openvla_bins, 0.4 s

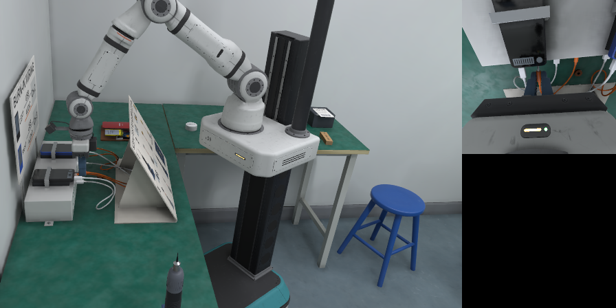R -472 53 1390, -11 89 45, -23 -46 86, 9. Base. Camera 828, 13 -89 -44

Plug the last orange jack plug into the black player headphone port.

126 128 127 129 127 129 1 128 128 128
